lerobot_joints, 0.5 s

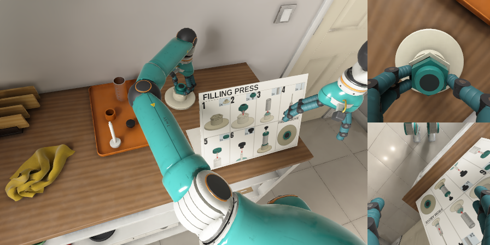R joints 117 29 -51 89 107 -114 2, 369 42 298, 0 0 -100, 0 100 0, 126, tips 0 -75 146, 12 74 147, -12 74 147. L joints 74 75 -54 63 -91 93 76, 534 500 69, -1 -1 -100, 31 95 -2, 47, tips 0 33 145, 12 -31 146, -12 -31 146. Torso joints 465. Base. Camera -133 254 772, 57 18 -80, 42 -90 9
{"right_j1.pos": 116.5, "right_j2.pos": 29.0, "right_j3.pos": -51.3, "right_j4.pos": 89.2, "right_j5.pos": 107.2, "right_j6.pos": -113.5, "right_j7.pos": 2.4, "right_grip.pos": 100, "right_thumb_x.pos": 0.0, "right_thumb_y.pos": -74.9, "right_thumb_z.pos": 145.6, "right_index_x.pos": 11.5, "right_index_y.pos": 73.6, "right_index_z.pos": 146.7, "right_middle_x.pos": -11.5, "right_middle_y.pos": 73.6, "right_middle_z.pos": 146.7, "left_j1.pos": 74.2, "left_j2.pos": 74.7, "left_j3.pos": -53.6, "left_j4.pos": 62.5, "left_j5.pos": -91.0, "left_j6.pos": 93.2, "left_j7.pos": 76.5, "left_grip.pos": 37, "left_thumb_x.pos": 0.0, "left_thumb_y.pos": 33.4, "left_thumb_z.pos": 145.3, "left_index_x.pos": 11.5, "left_index_y.pos": -30.7, "left_index_z.pos": 146.2, "left_middle_x.pos": -11.5, "left_middle_y.pos": -31.0, "left_middle_z.pos": 146.3, "t1.pos": 465.3, "forward.pos": 0.0, "left.pos": 0.0, "turn_left.pos": 0.0}

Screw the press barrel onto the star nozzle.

{"right_j1.pos": 116.6, "right_j2.pos": 29.0, "right_j3.pos": -51.3, "right_j4.pos": 89.3, "right_j5.pos": 107.2, "right_j6.pos": -113.5, "right_j7.pos": 2.5, "right_grip.pos": 100, "right_thumb_x.pos": 0.0, "right_thumb_y.pos": -74.9, "right_thumb_z.pos": 145.6, "right_index_x.pos": 11.5, "right_index_y.pos": 73.6, "right_index_z.pos": 146.8, "right_middle_x.pos": -11.5, "right_middle_y.pos": 73.6, "right_middle_z.pos": 146.8, "left_j1.pos": 75.5, "left_j2.pos": 76.1, "left_j3.pos": -53.2, "left_j4.pos": 62.5, "left_j5.pos": -90.6, "left_j6.pos": 95.3, "left_j7.pos": 79.5, "left_grip.pos": 53, "left_thumb_x.pos": 0.0, "left_thumb_y.pos": 42.9, "left_thumb_z.pos": 145.3, "left_index_x.pos": 11.5, "left_index_y.pos": -42.0, "left_index_z.pos": 146.3, "left_middle_x.pos": -11.5, "left_middle_y.pos": -41.1, "left_middle_z.pos": 146.4, "t1.pos": 465.3, "forward.pos": -0.1, "left.pos": 0.0, "turn_left.pos": 0.0}
